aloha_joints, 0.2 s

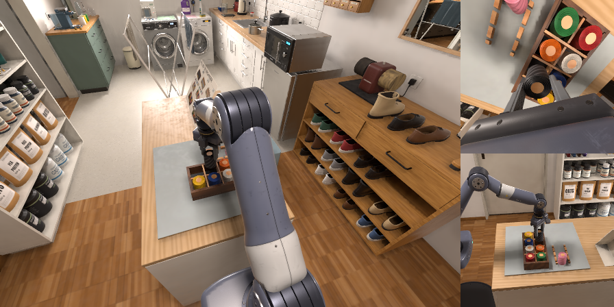R joints -4 49 64 0 68 49, 613 41 159, 0 0 -100, -70 -71 0, 51. Torso joints 580. Base. Camera 20 130 749, 68 -21 -70, -29 -96 0
[-0.074, 0.849, 1.111, 0.000, 1.180, 0.854, 0.46, 0.580, 0.000, 0.000, 0.000]

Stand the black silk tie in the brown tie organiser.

[-0.075, 0.859, 1.116, 0.000, 1.166, 0.856, 0.41, 0.580, 0.000, 0.000, 0.000]
